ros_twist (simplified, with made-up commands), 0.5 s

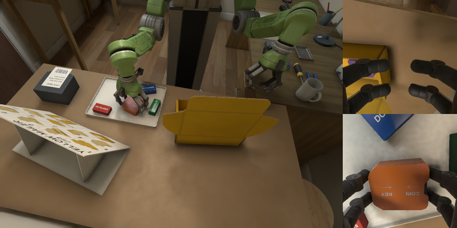R 449 -300 25, 0 0 -100, 47 88 0, 77, tips 18 -47 147, 18 45 146, -18 46 146, -18 -46 147. L 442 197 131, 25 -18 -95, 9 98 -17, 24, tips 18 20 130, 18 -20 130, -18 -19 130, -18 20 131. Base. Camera 920 -183 642, -56 6 -82, 3 100 6

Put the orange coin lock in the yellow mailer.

right_twist: {linear: {x: 0.000, y: -0.001, z: 0.071}, angular: {x: 0.00, y: 0.00, z: 0.00}}
right_gripper: {position: 0.057}
right_thumb: {thumb_x: 0.000, thumb_y: 0.027, thumb_z: -0.002}
right_index: {index_x: 0.000, index_y: -0.041, index_z: -0.006}
right_middle: {middle_x: 0.000, middle_y: -0.040, middle_z: -0.006}
right_ring: {ring_x: 0.000, ring_y: 0.039, ring_z: -0.006}
left_twist: {linear: {x: 0.000, y: 0.000, z: 0.000}, angular: {x: 0.00, y: 0.00, z: 0.00}}
left_gripper: {position: 0.024}
left_thumb: {thumb_x: 0.000, thumb_y: 0.000, thumb_z: 0.000}
left_index: {index_x: 0.000, index_y: 0.000, index_z: 0.000}
left_middle: {middle_x: 0.000, middle_y: 0.000, middle_z: 0.000}
left_ring: {ring_x: 0.000, ring_y: 0.000, ring_z: 0.000}
cmd_vel: {linear: {x: 0.000, y: 0.000}, angular: {z: 0.000}}
